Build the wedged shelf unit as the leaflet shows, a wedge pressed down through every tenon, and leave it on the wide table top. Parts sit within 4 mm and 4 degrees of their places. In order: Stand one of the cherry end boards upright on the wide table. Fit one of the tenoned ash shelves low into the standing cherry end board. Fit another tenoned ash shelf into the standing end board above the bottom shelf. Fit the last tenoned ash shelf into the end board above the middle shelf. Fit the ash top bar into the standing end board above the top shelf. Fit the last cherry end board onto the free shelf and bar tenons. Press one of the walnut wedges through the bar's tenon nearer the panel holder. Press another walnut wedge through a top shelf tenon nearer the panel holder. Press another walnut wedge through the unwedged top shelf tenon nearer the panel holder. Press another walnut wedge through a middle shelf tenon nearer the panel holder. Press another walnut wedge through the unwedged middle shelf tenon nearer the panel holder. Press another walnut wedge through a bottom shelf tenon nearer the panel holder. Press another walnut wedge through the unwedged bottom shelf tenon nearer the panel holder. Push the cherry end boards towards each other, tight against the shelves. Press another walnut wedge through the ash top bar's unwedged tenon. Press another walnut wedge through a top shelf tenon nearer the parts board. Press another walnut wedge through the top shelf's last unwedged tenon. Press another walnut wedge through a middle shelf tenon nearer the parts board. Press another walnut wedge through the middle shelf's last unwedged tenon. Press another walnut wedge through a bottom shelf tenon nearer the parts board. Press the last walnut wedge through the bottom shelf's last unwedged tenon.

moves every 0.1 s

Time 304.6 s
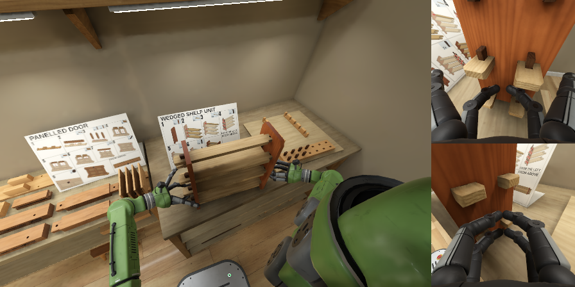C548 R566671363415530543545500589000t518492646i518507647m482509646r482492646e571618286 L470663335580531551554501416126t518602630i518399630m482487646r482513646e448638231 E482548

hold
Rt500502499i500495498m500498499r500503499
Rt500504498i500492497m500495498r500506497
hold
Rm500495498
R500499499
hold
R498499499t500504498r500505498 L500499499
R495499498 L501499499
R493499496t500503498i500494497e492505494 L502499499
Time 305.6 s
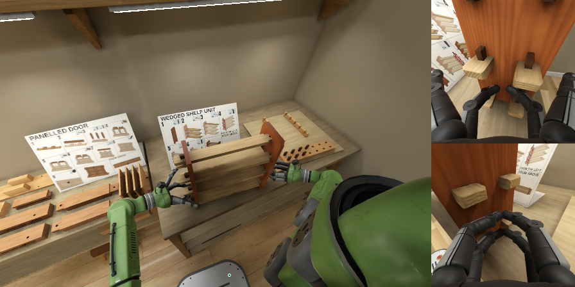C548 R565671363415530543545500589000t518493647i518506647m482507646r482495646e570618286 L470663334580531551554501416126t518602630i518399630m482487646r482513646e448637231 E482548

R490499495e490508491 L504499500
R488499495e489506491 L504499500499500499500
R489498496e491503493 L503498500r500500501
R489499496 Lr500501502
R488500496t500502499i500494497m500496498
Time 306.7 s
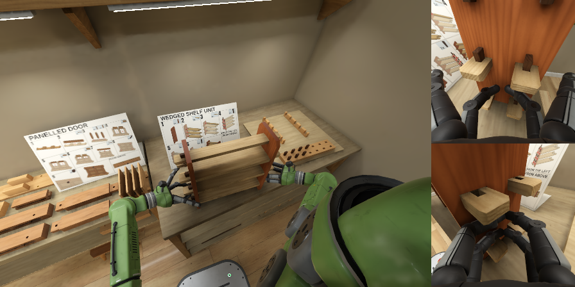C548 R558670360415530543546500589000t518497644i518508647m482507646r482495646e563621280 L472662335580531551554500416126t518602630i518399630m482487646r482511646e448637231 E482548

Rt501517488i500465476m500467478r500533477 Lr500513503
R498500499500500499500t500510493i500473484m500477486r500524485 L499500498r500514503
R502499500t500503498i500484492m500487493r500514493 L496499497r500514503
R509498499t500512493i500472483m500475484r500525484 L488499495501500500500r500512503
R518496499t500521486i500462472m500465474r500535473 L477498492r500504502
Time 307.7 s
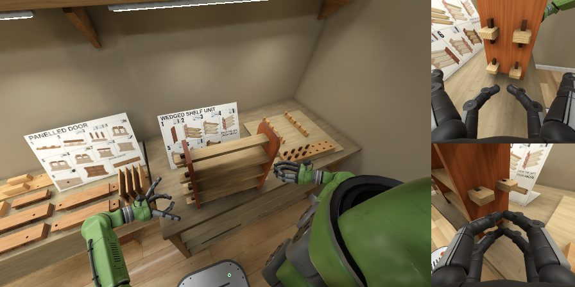C548 R575664358416531544546500589000t518492646i518507647m482507647r482493647e572617283 L450671322578534552555502417126t518601630i518399630m482487646r482514647e448637229 E482548

R509485497t500501499i500494498m500493497r500506497e504493500 L465546459497498506500
R502491498t500512493i500478488m500477488r500523488 L466547458497499507500
Rt500523486i500465476m500465476r500536476 L468548458497499507500
R499498499t500517491i500474484m500472483r500528483 L471550457496500507500t500500501
Rt501509495i500484491m500482490r500518490 L503487512503499497500
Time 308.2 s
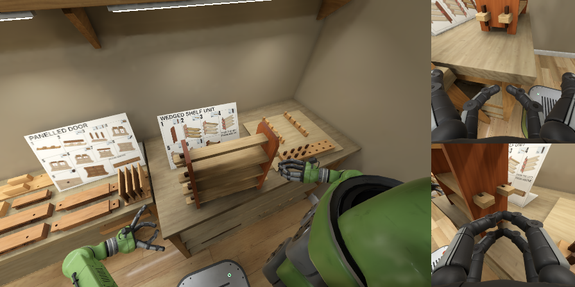C548 R577660358416531544546500589000t518494645i518504646m482505647r482495646e573615284 L432696300573545552557504418126t518601630i518399630m482487646r482514646e447640229 E482548

Rt501501499i500495497m500493496r500507496
Rt500499500i500498499m500496498r500503498 Lr500499500
Rm500496498
Ri500498499m500496498
Rt500501499r500504498 L499499498
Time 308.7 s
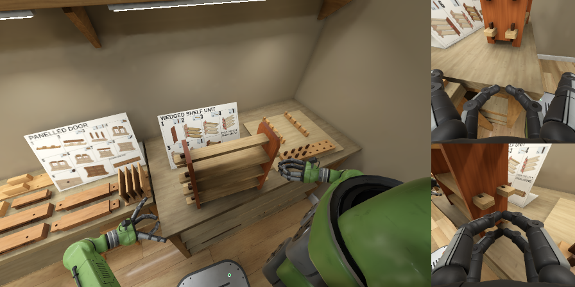C548 R577659357416531544546500589000t518492646i518505646m482506647r482494646e573615283 L436685308574540555558505419126t518601631i518399630m482487646r482512646e448639229 E482548

R499495499 L496500495
R499490499 L492500490
R499487499m500496498e497500497 L486500484
R500488499e497502497 L482502477
R499493498e498502499 L486510471500501501500
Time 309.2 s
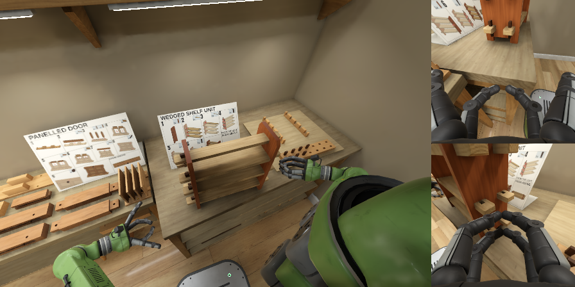C548 R577655357416532544546500589000t518491645i518505646m482506646r482494646e573615282 L432685303574539555558505419126t518600631i518399630m482487646r482512646e447638229 E482548

Ri500497499 L493519468499501501500
R500499499 L502531465498502502500
Rt500502500 L509540462498503503500
Rm500497498 L513545461498503503500
L514546461498503503500
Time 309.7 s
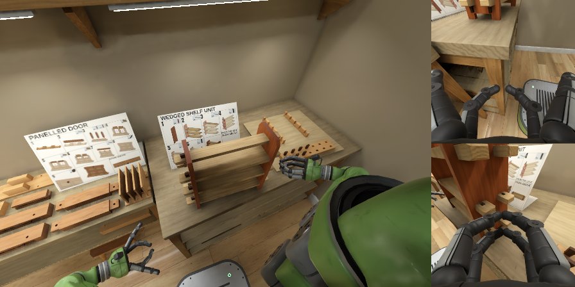C548 R577654357416531544546500589000t518491645i518505646m482506646r482494646e573615282 L431701285574543552556505417126t518600631i518399630m482487646r482512646e450641227 E482548

Rr500503498 L514547460497503503500
L514547460497503503500
L514546461497503503500
L515546461497503504500
Ri500496498 L516546463497503504500
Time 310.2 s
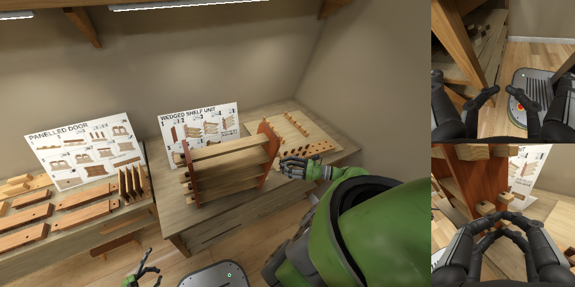C548 R577654357416531544546500589000t518492646i518505646m482507646r482494646e573615282 L440728262574548547551505414126t518600631i518399630m482487646r482512646e449646228 E482548

Rt500502499 L519544467496504505500
L526538481495507508500
L535530496493509510500
L540523509492510511500
L541517516492510512500
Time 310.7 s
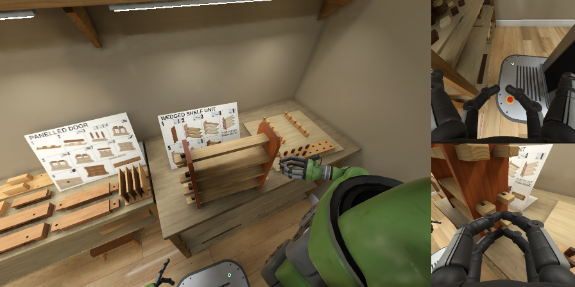C548 R577654358416532544546500589000t518492646i518505646m482507646r482494646e573615282 L454746254573559535542503409126t518600631i518399630m482487646r482512646e456648227 E482548

Rt500500501i500501501m500502501r500497501 L534512515494508510500
Rt500501501m500501501r500499501 L524508510496505507500
L513504506498502504500
Rt500503500i500499500m500499500
Rt500507496i500487494m500490495r500509495
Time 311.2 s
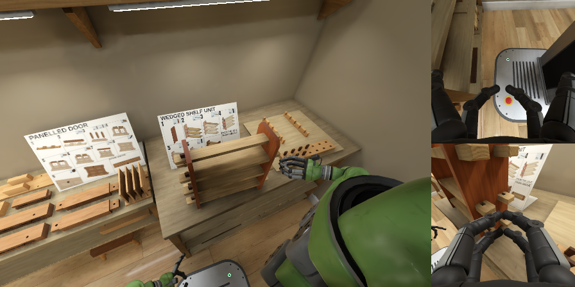C548 R577654358416531544546500589000t518492647i518506647m482508647r482492647e572615282 L467751259567571521530500405126t518600631i518399630m482487646r482512646e463646218 E482548

Rt500517490i500472483m500475485r500524485
Rt500517490m500476485r500524485
Rt500509495i500484491m500487493r500513493
Rt500501499i500495497m500497499r500502499 L500500500
Rt500500499i500497499m500500499r500499500 L500500501
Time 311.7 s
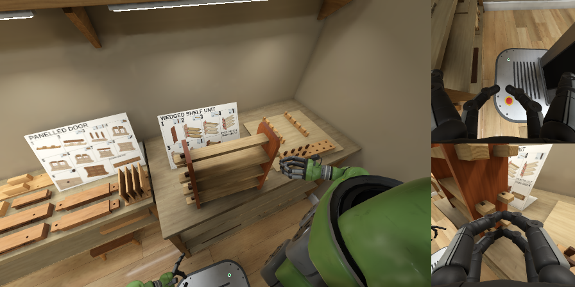C548 R577654358416531544546500589000t518493646i518504646m482505645r482494645e572615282 L467751260567571522531500405126t518600631i518399630m482487646r482512646e463646218 E482548

Rt500500499
Rm500499499
Ri500497498r500502499
hold
B500499500
Rm500498500 B500494501
B500486502
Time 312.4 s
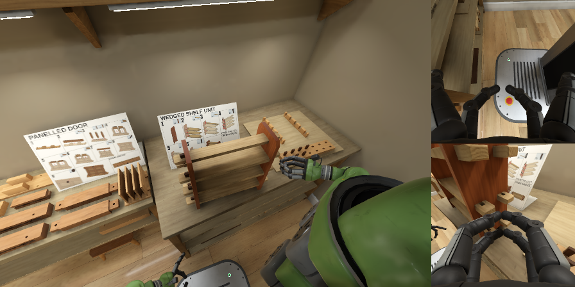C548 R578654358416532544546500589000t518491645i518504646m482507645r482493645e573615283 L467751260567571522531500405126t518600631i518399630m482487646r482512646e463646218 E482548

Ri500497499r500502500 B500478504
Rm500497499 B500469505
Rt500502499r500503499 B500461507
Rr500503499 B499455508
B499450509
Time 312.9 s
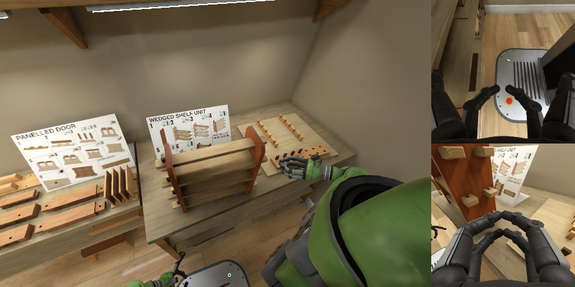C548 R577654357416531544546500589000t518491645i518505646m482506645r482493645e570615281 L467751260567571522531500405126t518600631i518399630m482487646r482512646e460646217 E482548

Rm500497499r500503499 B500446509
B500442510
Ri500496499 B500440510
B500439510
Rt500502500 B500440510
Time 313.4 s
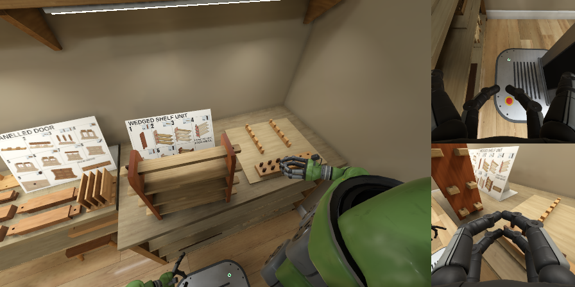C548 R577654358416531544546500589000t518491645i518504646m482506645r482493645e569615281 L467751260567571522531500405126t518600631i518399630m482487646r482512646e459646217 E482548

B499442510
B499445510
Rt500503499r500504499 B500449509
B500454508
Rm500496499 B500461507
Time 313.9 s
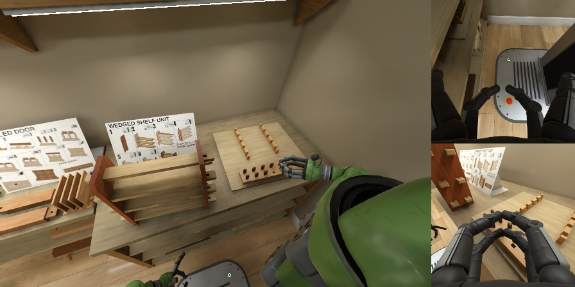C548 R577654357416531544546500589000t518491646i518504647m482506646r482493646e569615281 L466751260567571522531500405126t518600631i518399630m482487646r482512646e459646217 E482548

B500468506
B500476504
B500484503
hold
hold
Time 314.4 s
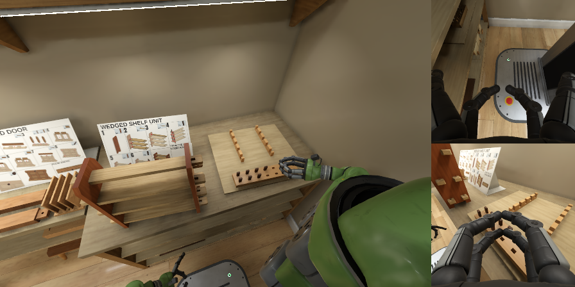C548 R576655357416531544546500589000t518491646i518504647m482506646r482493646e571615282 L466751260567571522531500405126t518600631i518399630m482487646r482512646e461646218 E482548

hold
hold
hold
hold
R491501501500497500500
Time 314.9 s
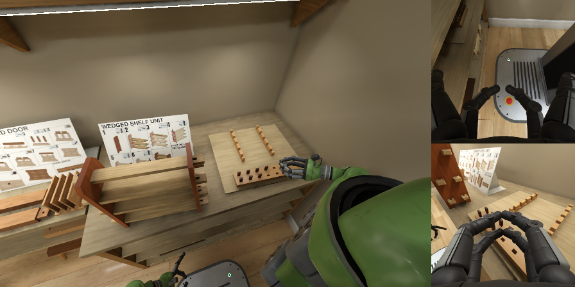C548 R577654358416531544546500589000t518491646i518504647m482506646r482493646e573615282 L467751260567571522531500405126t518600631i518399630m482487646r482512646e463646218 E482548

R477501502500494499500
R460501505499490498500
R446502506499486498500
R437504505499483498500
R435504502500481497500
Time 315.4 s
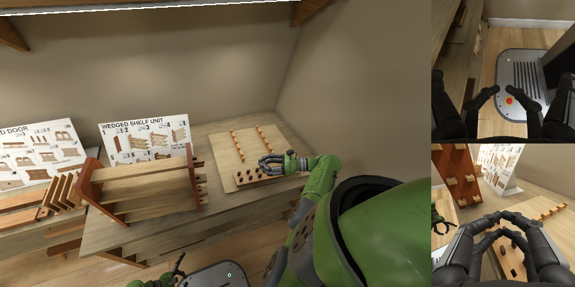C548 R551657360409535521523500597000t518491646i518504647m482506646r482493646e565616285 L467751260567571522531500405126t518600631i518399630m482487646r482512646e463646218 E482548

R434504497500481497500
R434504492500481497500
R437504487500482498500
R443502486500483498500
R458502489500488498500
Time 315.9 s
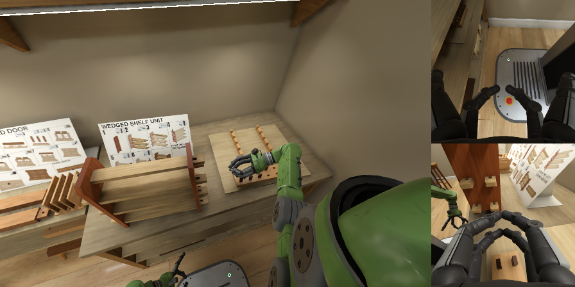C548 R518659354409540491490500599000t518491646i518504647m482506646r482493646e554616288 L467751260567571522531500405126t518600631i518399630m482487646r482512646e463646218 E482548

R475501492500492499500r500503499
R489500495m500497499
R497500498
Rt500502499
hold
Rt500489501i500509500m500508501r500493501
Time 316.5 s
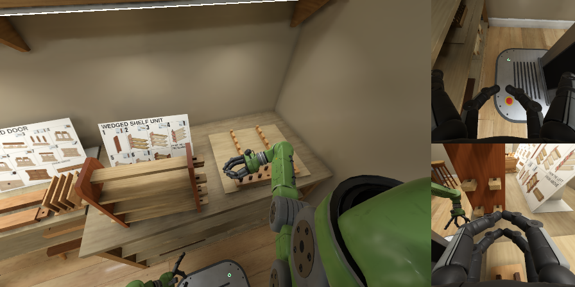C548 R514659352410541487485500599000t518491646i518504647m482506646r482493646e551616288 L467751260567571522531500405126t518600631i518399630m482487646r482512646e463646218 E482548

Rt500481501
Rt500473504i500514503
R500499499t500473502i500517504m500503500
Rt500473500i500517504r500499500
Rt500473498i500517503
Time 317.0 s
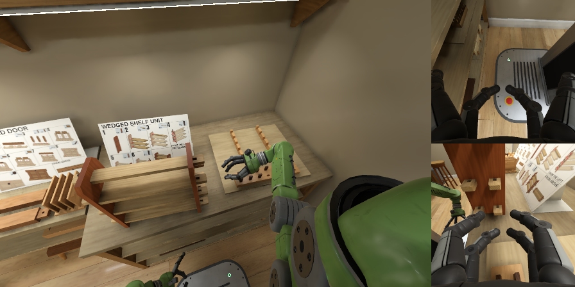C548 R514659352410541487485500599050t518457649i518523650m482514647r482486647e551616288 L467751260567571522531500405126t518600631i518399630m482487646r482512646e463646218 E482548

Rt500474496i500517502m500499500r500501500
Rt500477495i500517501
Rt500482495i500517500
Rt500487496i500517499
Rt500490497i500517498
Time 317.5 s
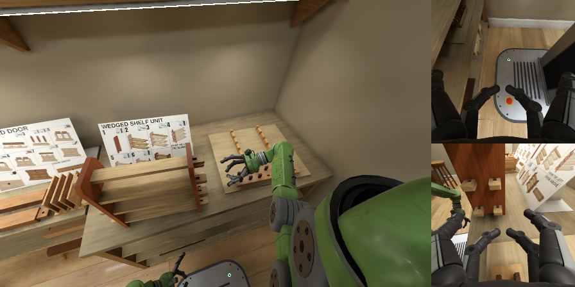C548 R514659352410540487485500599108t518423643i518548652m482513647r482487647e551616288 L467751260567571522531500405126t518600631i518399630m482487646r482512646e463646218 E482548

Rt500491497i500517497
Rt500492497i500517496
Rt501492497i500517495
Rt501492497i500517494 B499495501
Rt500493496i500517493 B498485503
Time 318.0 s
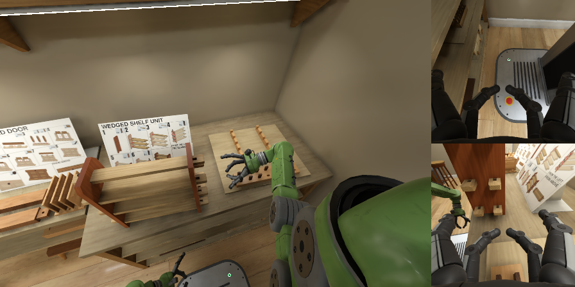C548 R514659352410541487485500599126t519410638i518573646m482513647r482487647e552616288 L467751260567571522531500405126t518600631i518399630m482487646r482512646e463646218 E482548

Rt500491494i500516492 B497474505
Rt500490492i500516491 B496464506
Ri500514491 B495455507
Ri500510493 B495448509
Ri500507495 B494444510
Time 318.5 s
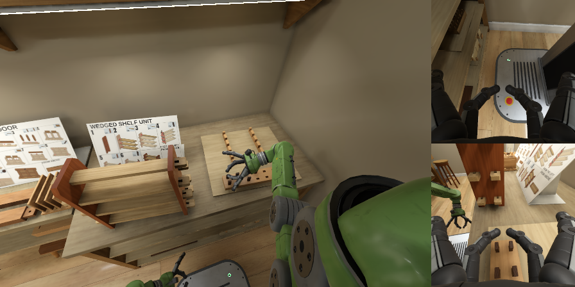C548 R515659353410541487485500599126t519398630i518593636m482513647r482487647e555616290 L467751260567571522531500405126t518600631i518399630m482487646r482512646e467646219 E482548

Ri500505497 B494441510
B494440510
Ri500503498 B494442510
Rt500501501i500501499 B494445509
B495450509
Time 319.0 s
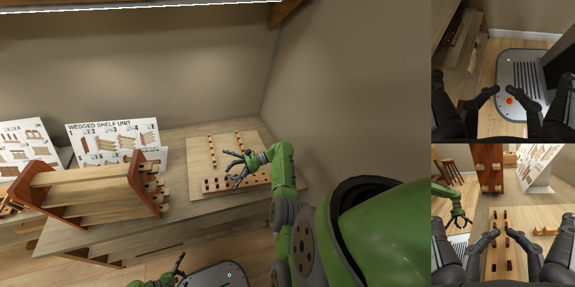C548 R514659352409540487485500599126t519398629i518601631m482513647r482487647e551616288 L466751260567571522531500405126t518600631i518399630m482487646r482512646e462646218 E482548

B496457508
B496466506
B497475504
B498485502
hold
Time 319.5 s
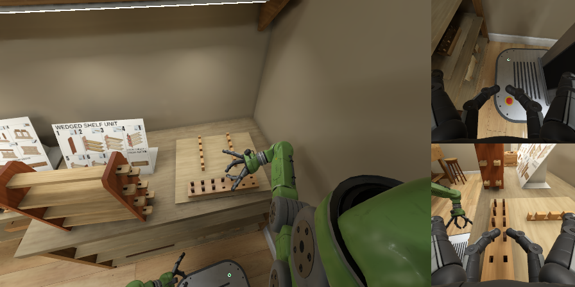C548 R513659352409540487485500599126t519398630i518601630m482513647r482487647e550616288 L466751260567571522531500405126t518600631i518399630m482487646r482512646e462646218 E482548

hold
hold
hold
hold
hold
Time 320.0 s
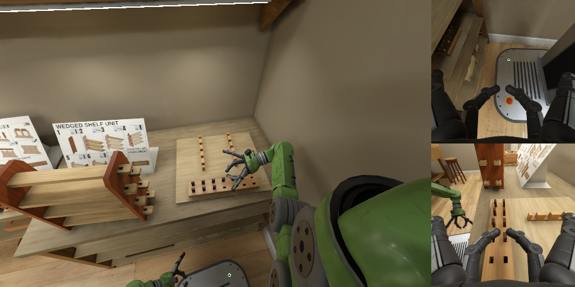C548 R514659352410541487485500599126t519398630i518601630m482513647r482487647e552616289 L467751260567571522531500405126t518600631i518399630m482487646r482512646e463646218 E482548

hold
hold
hold
R499502499 Le495495504
R500506500
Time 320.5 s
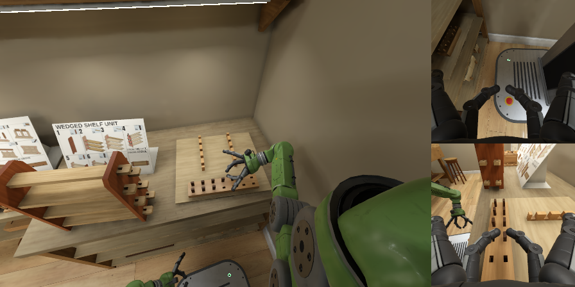C548 R514660352410540487486500599126t519398630i518601630m482513647r482487647e552617289 L467752260567571522531500405126t518600631i518399630m482487646r482512646e462646218 E482548

R501512501
R500516501
R500512500
R500509499501500499500
hold
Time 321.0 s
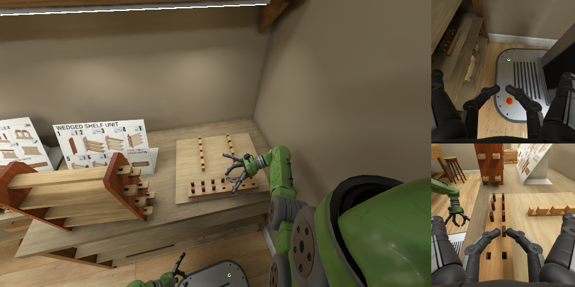C548 R514667353410540486485500599126t519398630i518601630m482513647r482487647e552619290 L467753260567571522531500405126t518600631i518399630m482487646r482512646e461647219 E482548

hold
hold
hold
R496503499500498500500
R493506499500497500500
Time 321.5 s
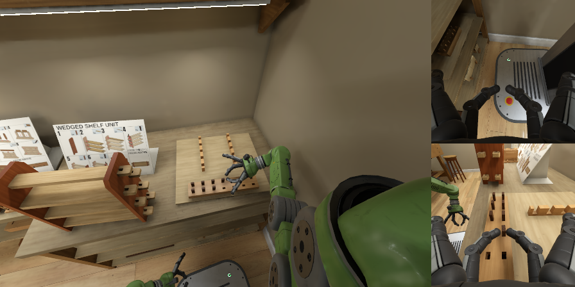C548 R514668353410541487485500599126t519398630i518601630m482513647r482487647e552620291 L467753260567571522531500405126t518600631i518399630m482487646r482512646e461647219 E482548

R491509499500497500500
R492510498500498500500
R495508498
R497505499
R499502499500500500500
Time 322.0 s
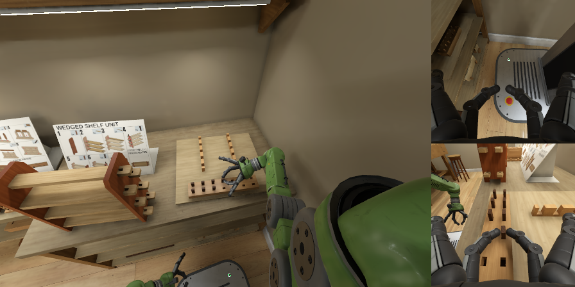C548 R510673353410541483481500598126t519398630i518601630m482513647r482487647e551621293 L467753260567571522531500405126t518600631i518399630m482487646r482512646e461647219 E482548

hold
hold
Rm500490496r500509497
Rr500510496
Rm500489496r500511496
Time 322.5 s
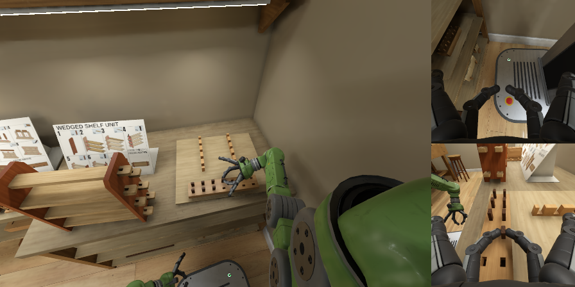C548 R510674353410541483481500598126t519398630i518601630m482510646r482489646e551621293 L467753260567571522531500405126t518600631i518399630m482487646r482512646e461647219 E482548

Rm500486494r500515493
Rm500485493
hold
hold
hold
hold
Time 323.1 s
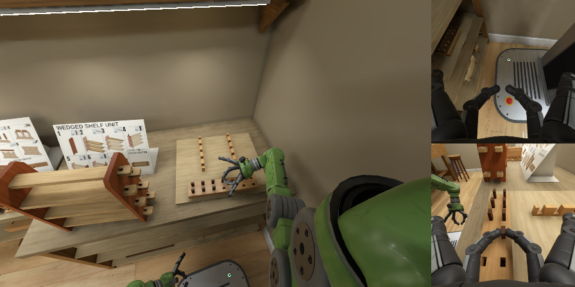C548 R510674353410541483481500598126t519398630i518601630m482510646r482490646e551621293 L467753260567571522531500405126t518600631i518399630m482487646r482512646e461647219 E482548

R499495499
R499489499
R496481499
R489475498
R473468498501501499500
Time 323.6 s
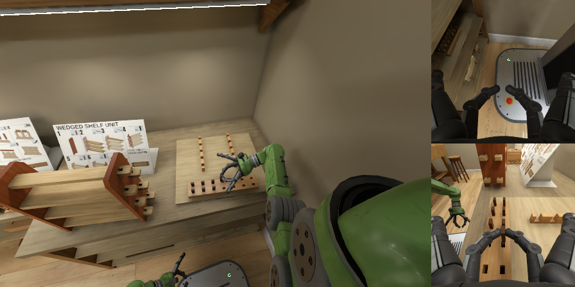C548 R508666353410541483481500598126t519398630i518601630m482510646r482490646e550619291 L467753260567571522531500405126t518600631i518399630m482487646r482512646e461647219 E482548

R458465496501502498500
R448462494500502498500
R445460491500503499500
R446457489501503501500e488499482
R448455487501502503500e490505484 Le502501498
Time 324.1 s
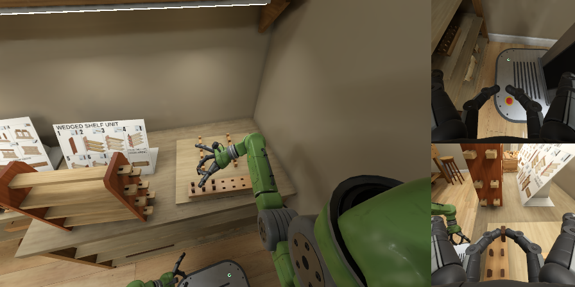C548 R479643349411544488486499599126t519398630i518601630m482510646r482490646e542615281 L467752260567571522531500405126t518600631i518399630m482487646r482512646e462646219 E482548

R450454484501502505500e491507487 Le501499499
R453453482500502506500e492503489
R455452479500501507500e493505492 Le500499500
R457451476500500508500e494502493
R461450474499500509500e494503495 Le499498501
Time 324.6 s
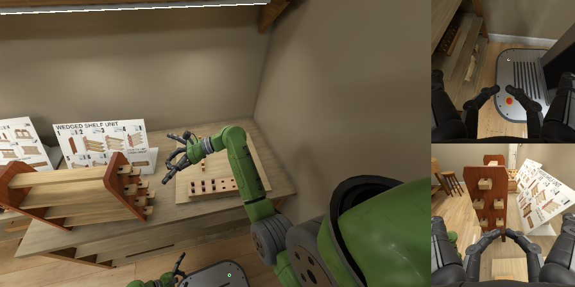C548 R454617338407534490489498599126t519398630i518601630m482510645r482490646e538617275 L467752260567571522531500405126t518600631i518399630m482487646r482512646e462646219 E482548

R464449473499500510500e493502497
R466449472498499510500e493499497
R468453472498498510500e493496498
R470466478499499508500e492497500
R472482485499499505500e491499502
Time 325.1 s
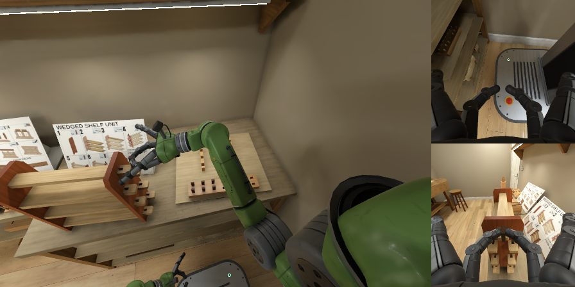C548 R436594325403519488487499599126t519398630i518601630m482510645r482490646e534616275 L467752260567571522531500405126t518600631i518399630m482487646r482512646e462646219 E482548

R477494492
R482500496
R488502498
R493501498
hold
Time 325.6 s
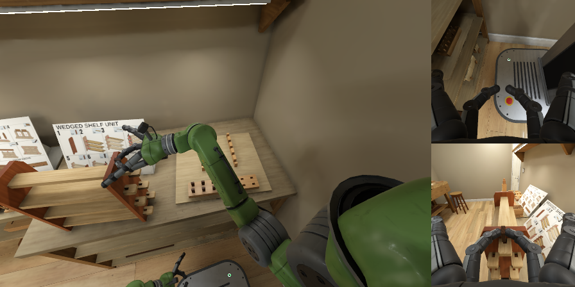C548 R428594324402518487487499599126t519398630i518601630m482510645r482490646e531616276 L467752260567571522531500405126t518600631i518399630m482487646r482512646e462646219 E482548

R500500499
hold
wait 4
R502500499
hold
hold
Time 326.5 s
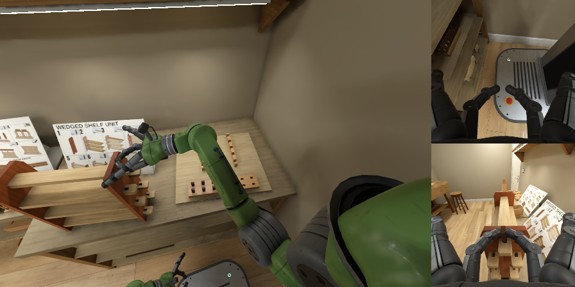C548 R428594324402518487487499599126t519398630i518601630m482510645r482490646e531616276 L467752260567571522531500405126t518600631i518399630m482487646r482512646e462646219 E482548

hold
R500500501499501501500
R499500502499501502500
R498501501499501501500
R497503500499500498500
R496504500500500496500
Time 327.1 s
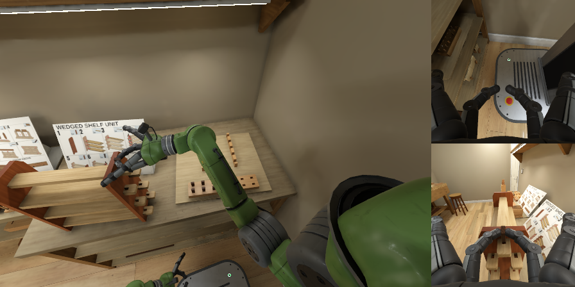C548 R427595324402518488488501599126t519398630i518601630m482510645r482490646e530616276 L467752260567571522531500405126t518600631i518399630m482487646r482512646e462646219 E482548

R497504499501500495500
R497505498500500495500
R497505499500500495500
R498502499501500495500
R498501499501500496500
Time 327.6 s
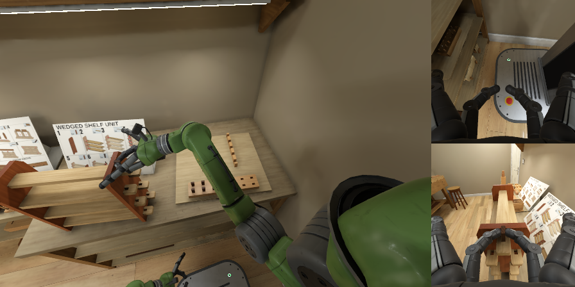C548 R425598325404527488488501599126t519398630i518601630m482510645r482490646e529614278 L467752260567571522531500405126t518600631i518399630m482487646r482512646e462646219 E482548

hold
hold
hold
R500500499501500499500
R500500499501500497500
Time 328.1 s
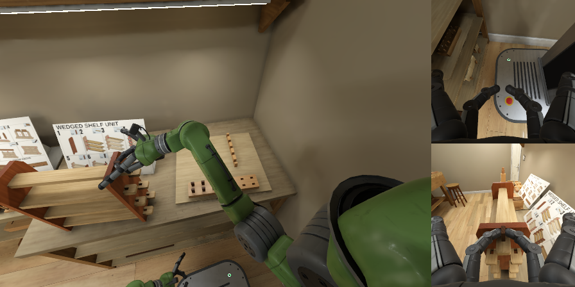C548 R425598324405530488488501599126t519398630i518601630m482510645r482490646e528614278 L467752260567571522531500405126t518600631i518399630m482487646r482512646e462646219 E482548

R499500498501500496500
R498501498501499495500e494499505 Le500499500
R498503498501499496500
R498505499501499497500
R499506499
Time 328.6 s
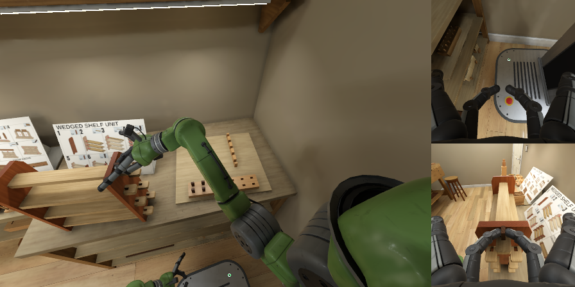C548 R424600324408536488487500599126t519398630i518601630m482510645r482490646e526613280 L467752260567571522531500405126t518600631i518399630m482487646r482512646e462646219 E482548

R501507499500500500500
R501508499500500501500
R501507499500500502500
R501506499
R501504499
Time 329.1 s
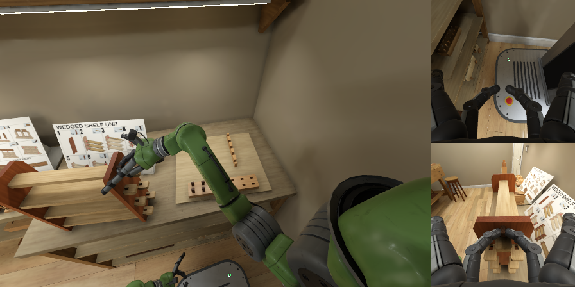C548 R424604324407535488487500599126t519398630i518601630m482510645r482490646e527615278 L467752260567571522531500405126t518600631i518399630m482487646r482512646e462646219 E482548

hold
hold
Rm500505500r500497500
Rm500508500r500496500
Rm500507499r500495500
hold
